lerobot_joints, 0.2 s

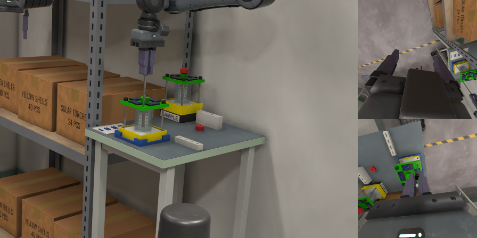R joints -26 25 -30 121 -62 -82 69, 139 -130 1015, -1 0 -100, -51 86 0, 12. L joints -3 -9 18 107 -34 -103 15, 392 279 1072, 0 0 -100, 0 -100 0, 94. Torso joints 736. Base. Camera -1610 219 1339, 94 -25 -25, -24 -97 8
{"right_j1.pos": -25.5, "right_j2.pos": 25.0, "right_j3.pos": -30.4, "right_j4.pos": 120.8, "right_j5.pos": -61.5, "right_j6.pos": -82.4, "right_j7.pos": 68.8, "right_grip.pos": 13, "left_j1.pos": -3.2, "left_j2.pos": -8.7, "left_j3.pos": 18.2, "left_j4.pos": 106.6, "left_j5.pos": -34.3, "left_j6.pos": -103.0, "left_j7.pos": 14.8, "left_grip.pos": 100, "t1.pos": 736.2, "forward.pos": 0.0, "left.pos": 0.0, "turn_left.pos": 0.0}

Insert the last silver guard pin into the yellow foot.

{"right_j1.pos": -23.0, "right_j2.pos": 27.3, "right_j3.pos": -34.0, "right_j4.pos": 119.5, "right_j5.pos": -59.3, "right_j6.pos": -80.8, "right_j7.pos": 70.4, "right_grip.pos": 0, "left_j1.pos": -3.2, "left_j2.pos": -8.7, "left_j3.pos": 18.2, "left_j4.pos": 106.6, "left_j5.pos": -34.3, "left_j6.pos": -103.0, "left_j7.pos": 14.8, "left_grip.pos": 100, "t1.pos": 736.2, "forward.pos": 0.0, "left.pos": 0.0, "turn_left.pos": 0.0}
